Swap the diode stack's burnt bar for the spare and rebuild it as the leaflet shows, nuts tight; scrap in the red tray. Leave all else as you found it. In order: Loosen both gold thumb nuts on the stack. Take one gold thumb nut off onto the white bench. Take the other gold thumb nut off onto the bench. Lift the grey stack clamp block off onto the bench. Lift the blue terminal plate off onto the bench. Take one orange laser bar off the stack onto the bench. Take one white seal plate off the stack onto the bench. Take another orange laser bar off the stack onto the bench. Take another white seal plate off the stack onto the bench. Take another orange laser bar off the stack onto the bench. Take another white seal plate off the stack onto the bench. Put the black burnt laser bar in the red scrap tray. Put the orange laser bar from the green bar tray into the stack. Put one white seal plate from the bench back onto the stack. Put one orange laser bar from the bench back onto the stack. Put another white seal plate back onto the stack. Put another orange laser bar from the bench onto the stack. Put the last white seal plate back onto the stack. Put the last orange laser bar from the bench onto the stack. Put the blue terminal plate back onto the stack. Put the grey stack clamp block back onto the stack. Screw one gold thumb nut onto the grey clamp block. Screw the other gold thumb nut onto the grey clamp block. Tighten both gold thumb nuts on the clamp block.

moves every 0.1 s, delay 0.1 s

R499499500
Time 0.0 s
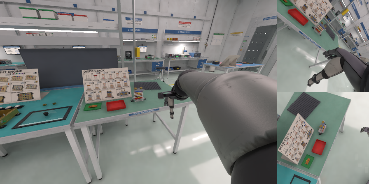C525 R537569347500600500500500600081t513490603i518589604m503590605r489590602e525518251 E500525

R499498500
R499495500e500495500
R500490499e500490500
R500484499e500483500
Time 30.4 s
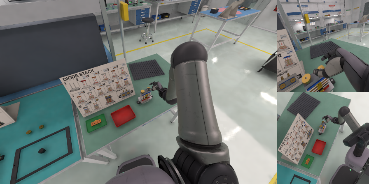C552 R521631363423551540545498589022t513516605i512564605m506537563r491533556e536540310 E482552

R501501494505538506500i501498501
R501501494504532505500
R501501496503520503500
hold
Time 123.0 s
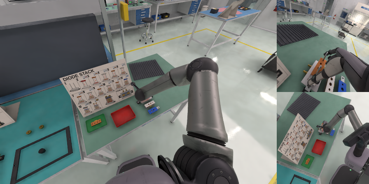C552 R514645361476588541587500550062t513489603i513590603m505536562r491534555e554555313 E482552

hold
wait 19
R501501498
R503503496499500500500
R504505495
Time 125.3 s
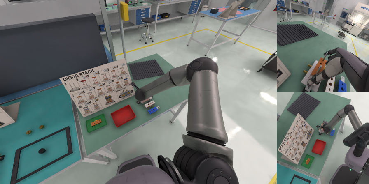C552 R514645361476588541587500550061t513489603i513590603m505537562r491534555e554555313 E482552

R503504496
hold
R500500499500501500500
hold
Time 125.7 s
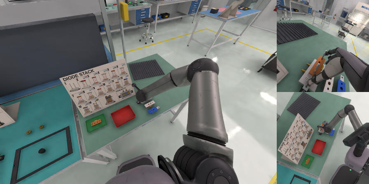C552 R516647360476588540587501550061t513489603i513590603m505537562r491534555e554555313 E482552

hold
hold
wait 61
R498501500
R497501501500499499500
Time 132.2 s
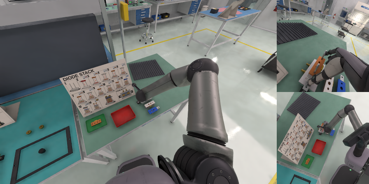C552 R516647360476588540587501549061t513489603i513590603m505537562r491534555e554555313 E482552

R497501501
hold
hold
hold
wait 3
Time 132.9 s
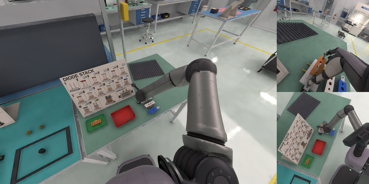C552 R515647361477589540587500550061t513489603i513590603m505537562r491534555e553556314 E482552

hold
hold
hold
hold
hold
hold
hold
hold
hold
hold
hold
hold
hold
hold
hold
hold
hold
hold
hold
hold
hold
hold
hold
hold
hold
hold
hold
hold
hold
hold
hold
hold
hold
hold
hold
hold
hold
hold
hold
hold
hold
hold
hold
hold
hold
hold
hold
hold
hold
hold
hold
R499499500
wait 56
R499498499t500509501i500489502
hold
Rt499508501i499491501
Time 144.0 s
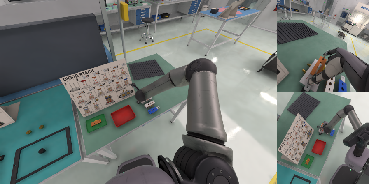C552 R515647361477589540587500550054t513494604i513584605m505537562r491534555e553556314 E482552

Rt499506500i499494500
Rt500506500i500495500
Ri500495500
hold
Rt500510501i500490501m500500498r500500498
Rt500517500i501483500m500500497
Rt501519500i502481499r500500497
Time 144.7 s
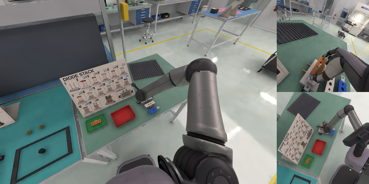C552 R515647361477589540587500550042t512501604i512576605m506537561r491534555e553556314 E482552

Rm500500497
Ri501482499m500500497r500500498
Rt501519500r500500498
Rm500500497r500500498
hold
Rm500500498r500501498
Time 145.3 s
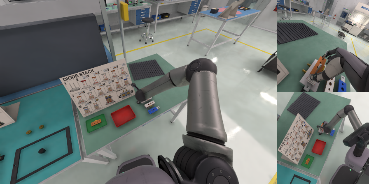C552 R515647361477589540587500550042t512501605i513574605m506537556r491534551e553556314 E482552

Rm500500498r500501498
hold
Rm500501498r500501498
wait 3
Rt500510500i500491500
Rt499500500i500499500
Rt500498500i500501500
Rt500497500i500503500
Rt500497500i500504500
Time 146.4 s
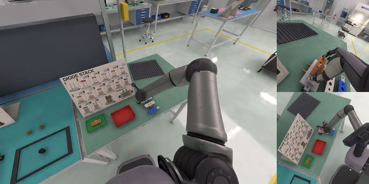C552 R515647361477589540587500550046t512499604i512577605m506538553r491536547e553556313 E482552

Rt500493500i500509500m500499503r500499502
Rt500492499i500511499m500500505r500499504
Rm500500505r500499505
Rm500500505r500499505
Rm500499504r500499504
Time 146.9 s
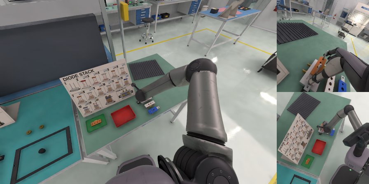C552 R515647361477589540587500550059t512491604i512588604m506537557r491534551e553556314 E482552

Rm500499504
Rr500500502
hold
hold
hold
